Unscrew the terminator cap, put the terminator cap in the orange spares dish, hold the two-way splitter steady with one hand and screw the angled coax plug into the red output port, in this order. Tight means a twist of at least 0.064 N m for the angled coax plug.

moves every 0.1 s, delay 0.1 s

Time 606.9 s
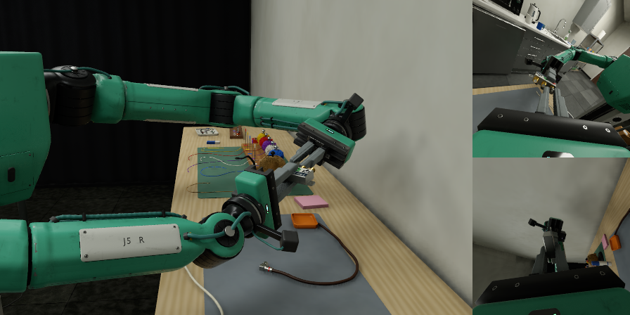C515 R527557437562473574517596521016e410554354 L529556441437526427426453548010e493541542

hold
L499498500501500501500
hold
hold
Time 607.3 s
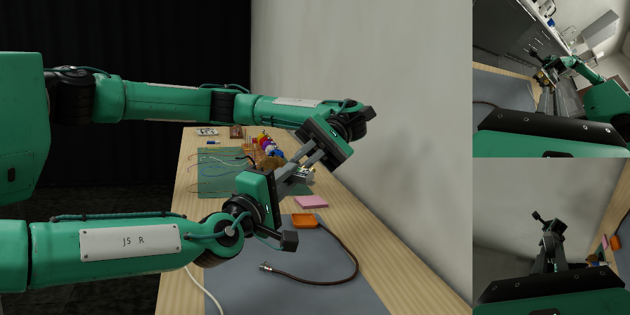C515 R527557437562473573517596521016e410554354 L529556441436526428434432533010e493540542

hold
hold
L498497500
L498497501
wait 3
L499497500499500501510
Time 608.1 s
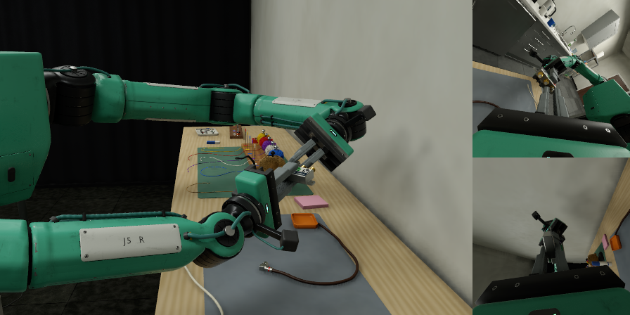C515 R527556437562473574517596521016e410554354 L529556441436526427434432533010e493540542

L499497500499500501509
L498498500500500500500
hold
L498499500493503491500
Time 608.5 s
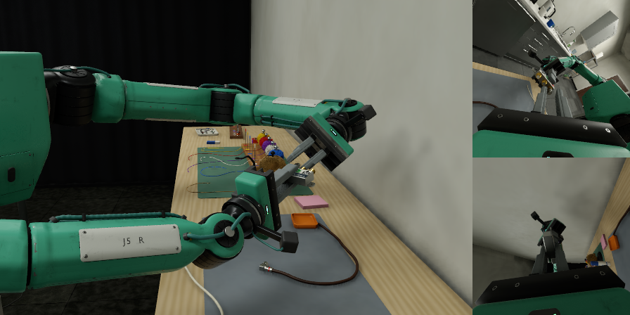C515 R527557437562474574517597520016e410554354 L529556441436526427435432533019e493540542

L498499500479509475500
L498500500470513465500
L499500500467513461500
L499499500466513461500
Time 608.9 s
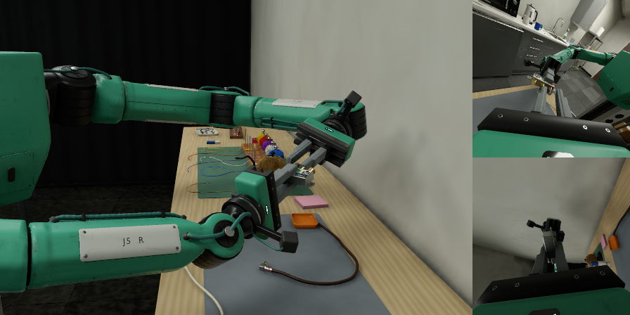C515 R527557437562474574517597520016e410554354 L529556441436526428423476559019e493542542

L498498500466514461500e501505496
L498499499467513461500
L498498499467513460500
L498499500467513460500
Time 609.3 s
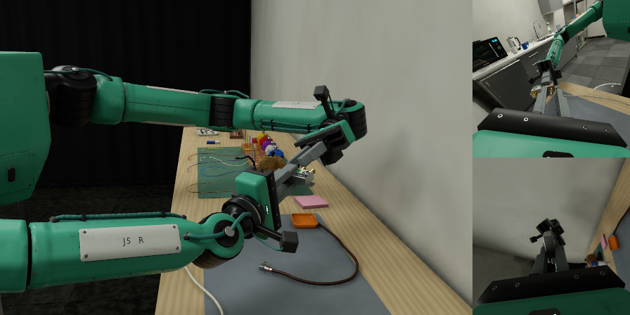C515 R527557437562474574517597520016e410554354 L529556441436526427451559564019e493545541

L498499500466514461500
L498499500467514461500
L499498500467513461500
L499498500467513461500
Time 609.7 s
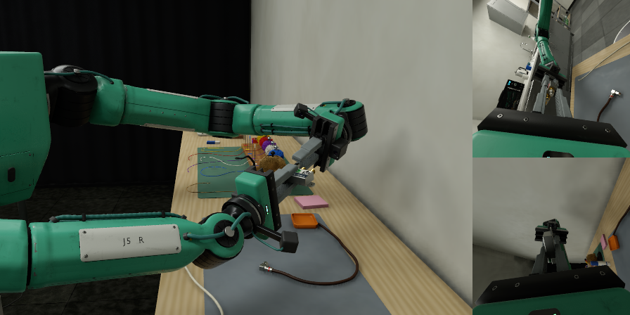C515 R527557437562474574517597520016e410554354 L529556441436526427501594533019e493549541

L498499500466514461500
L498499500467514461500
L498499500467513461500
L498499500467513462500e500510494
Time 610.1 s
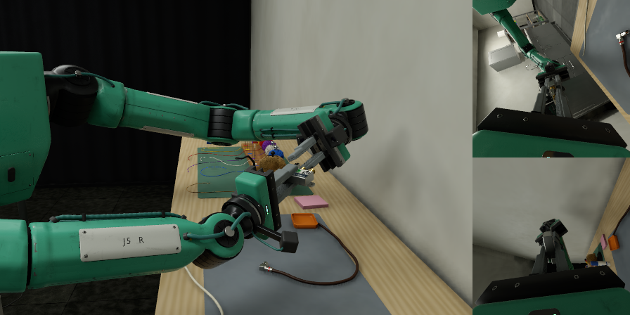C515 R527557437562474574517597520016e410554354 L529556441436526427557580479019e492553539

L498499500467514462500
L498498500466514461500
L498499500466513461500
L499499500467513461500
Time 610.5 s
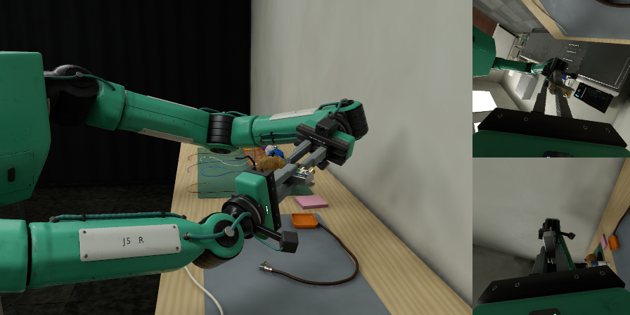C515 R527557437562474574517597520016e410554354 L529556441436525427577516438019e492558537

L498499500467514461500
L498499499467514461500
L498499500467513461500e500512489
L498499500466513461500
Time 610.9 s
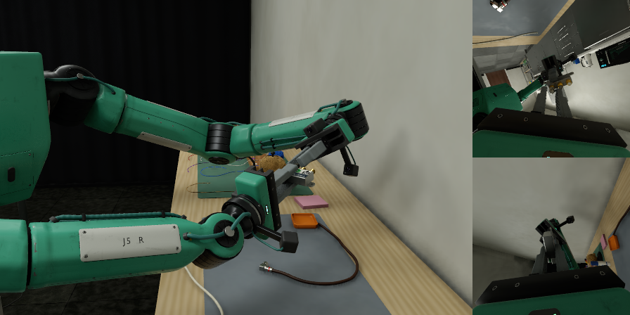C515 R527557437562474574517597520016e410554354 L529556441436526427551443435019e491564533

L497499499467514461500
L498499499475511470481
L498498499487505485500
hold
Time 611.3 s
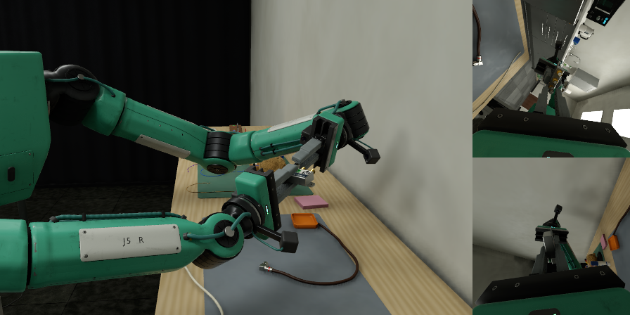C515 R527557437562474574517597520016e410554354 L529556440436526428504407464010e490570529

hold
L498498500508497509500
L498499499521492525500
L498498500530488535500
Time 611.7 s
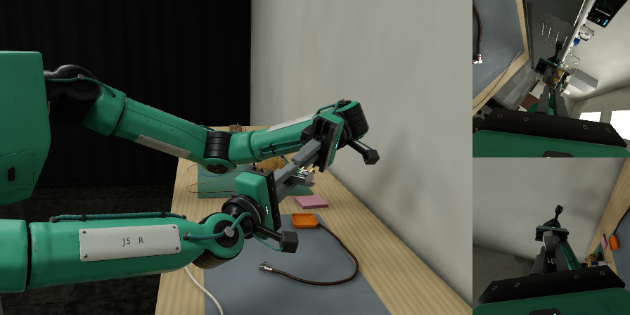C515 R527557437562474574517597520016e410554354 L529556440436526427513411457010e490570530

L498498500533487538500
L498498500534486539500
L498499500534486539500
L498499500534487539500
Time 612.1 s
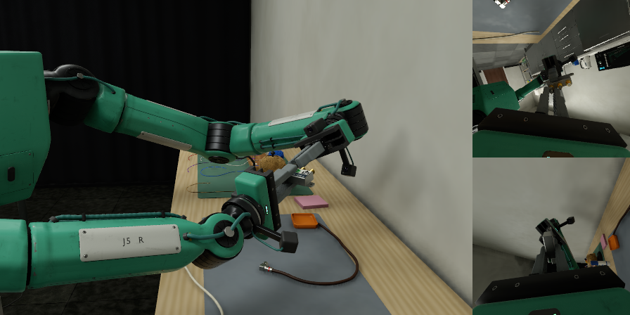C515 R527557437562474574517597520016e410554354 L529556440437526427568473432010e491562535

L498499500534487539500
L498499500533487539500e503486505
L498499501533487539500
L498499501534487539500
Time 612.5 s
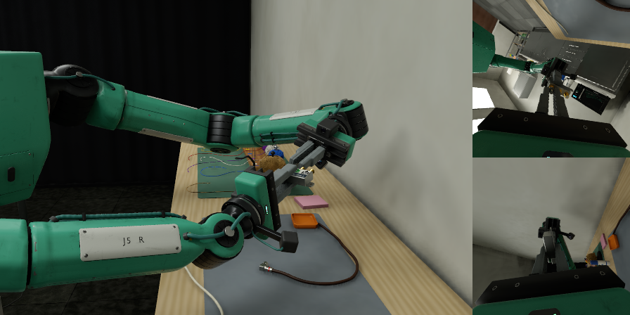C515 R527557438562474574516597520016e410553354 L529556440436525427574548453010e492556538

L497499501534487539500
L497499500533487539500
L497498500533487538500
L497498501533488538500
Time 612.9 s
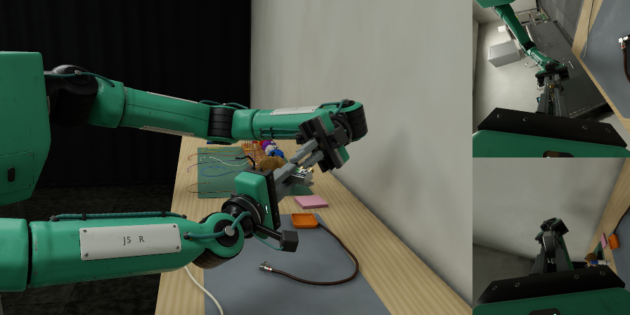C515 R526557438561474574517597520016e410553354 L529556440437526427534594503010e492552540

L497498501533488539500
L497498501533487539500
L497498500534487539500
L497497500534487540500
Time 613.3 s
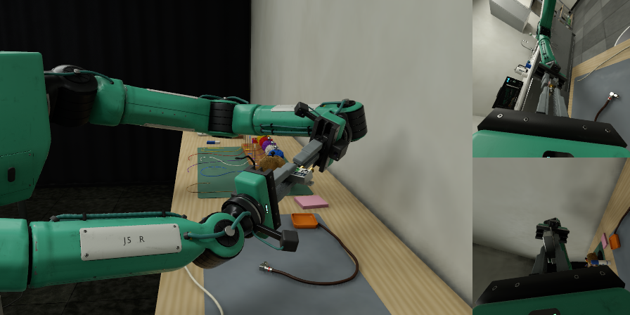C515 R526557438561473574517596520016e411553354 L529556441437526427481586547010e492549541

L497497500533487539500
L497497501533487539500
L497497501532488539500e503491498
L498497500532487539500
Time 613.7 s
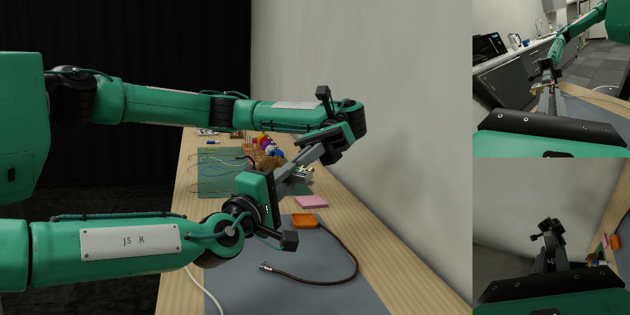C515 R527557438562473574517596521016e410554354 L529556441437526427433528568010e493545542

L498497500533487539500
L498497500533487539500
L498497500532487539500
L498497500525490530500
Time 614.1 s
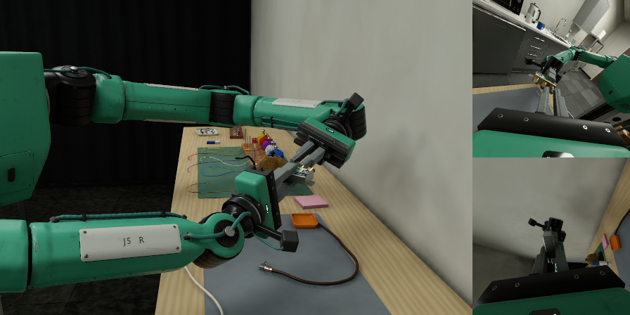C515 R527557437562473574517596521016e410554354 L529556441437526427428445543010e493541542

L498497500512496515500
L498497500503499504500
hold
hold
